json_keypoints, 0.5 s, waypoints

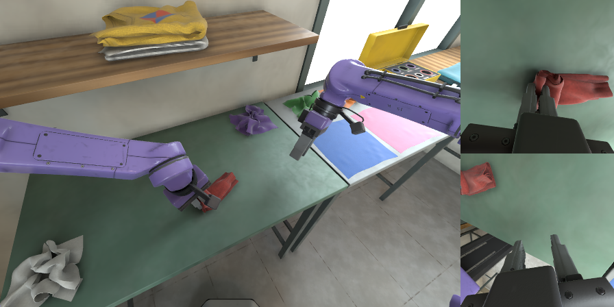R 514 -196 97, -27 34 -90, 69 -58 -43, 41. L 400 83 23, 16 -16 -97, 66 -71 23, 8. Base. Head 0 48. Camera 128 0 519, 67 0 -74, 0 -100 0
{"right": {"points": [546.0, -236.6, 205.1, 492.6, -178.0, 110.1, 534.8, -213.5, 84.0]}, "left": {"points": [380.8, 102.5, 139.7, 409.4, 72.8, 26.2, 390.8, 92.9, 19.7]}, "base": [0.0, 0.0, 0.000], "head": [0.000, 0.837]}

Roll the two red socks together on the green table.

{"right": {"points": [546.8, -236.5, 205.2, 493.2, -177.8, 110.2, 535.5, -213.4, 84.0]}, "left": {"points": [393.3, 91.6, 156.1, 411.7, 71.6, 38.5, 394.6, 89.5, 35.5]}, "base": [-0.1, 0.0, 0.000]}
